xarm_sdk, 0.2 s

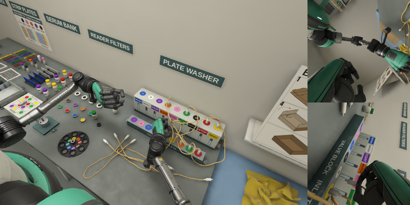R 566 -155 100, 85 -36 -38, 40 92 2, 0, tips 17 38 106, 19 52 108, 6 46 62, -10 43 55, -22 42 50. L 463 16 279, 54 -84 10, 84 54 0, 6, tips 17 -32 106, 18 -62 108, 6 -44 74, -10 -40 66, -21 -39 59. Base. Camera 77 -306 754, 63 32 -70, 51 -86 7
right.set_servo_cartesian([565.9, -154.9, 99.6, 177.5, 67.4, 154.3])
right.set_gripper_position(0)
right.move_thumb(17.5, 38.1, 106.4)
right.move_index(19.0, 52.3, 108.1)
right.move_middle(6.5, 45.6, 61.8)
right.move_ring(-9.9, 43.0, 55.4)
right.move_little(-22.0, 41.7, 50.3)
left.set_servo_cartesian([463.1, 15.5, 278.6, -1.2, 84.4, -58.4])
left.set_gripper_position(53)
left.move_thumb(17.5, -31.8, 106.1)
left.move_index(17.9, -61.9, 107.6)
left.move_middle(6.3, -43.6, 74.1)
left.move_ring(-9.8, -39.9, 66.3)
left.move_little(-21.5, -38.7, 59.4)
base.move(0.0, 0.0, 0.0)

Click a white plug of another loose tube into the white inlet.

right.set_servo_cartesian([562.0, -150.7, 96.4, 177.3, 67.8, 154.0])
right.move_thumb(18.6, 47.6, 101.1)
right.move_index(21.1, 43.1, 102.6)
right.move_middle(6.5, 45.7, 61.8)
right.move_ring(-9.9, 43.2, 55.0)
right.move_little(-21.6, 41.9, 51.1)
left.set_servo_cartesian([463.1, 15.4, 278.6, -1.2, 84.4, -58.3])
left.set_gripper_position(52)
left.move_thumb(17.5, -31.7, 106.2)
left.move_index(18.2, -62.0, 107.5)
left.move_middle(5.7, -43.6, 73.9)
left.move_ring(-9.9, -39.5, 66.1)
left.move_little(-21.3, -38.6, 59.4)
base.move(0.1, -0.1, 0.0)
